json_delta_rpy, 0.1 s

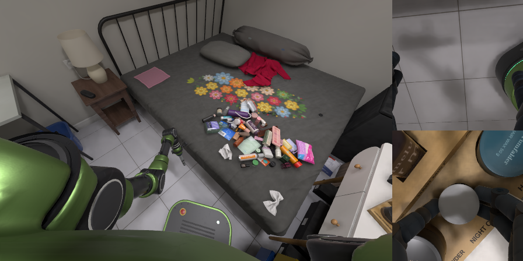R 261 -819 289, -8 -34 -94, -97 22 0, 36, tips 0 -26 145, 12 27 146, -12 27 146. L 483 247 -7, 5 0 -100, -69 -73 -3, 126, tips 0 75 145, 12 -74 147, -12 -74 147. Base. Camera 102 16 947, 55 14 -82, 25 -97 0

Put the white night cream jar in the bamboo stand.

{"right": {"position": {"x": -0.1, "y": 0.5, "z": 1.0}, "grip": 0.18, "thumb": {"thumb_x": 0.0, "thumb_y": -5.1, "thumb_z": 1.1}, "index": {"index_x": 0.0, "index_y": 5.0, "index_z": 1.0}, "middle": {"middle_x": 0.0, "middle_y": 5.0, "middle_z": 1.0}}}
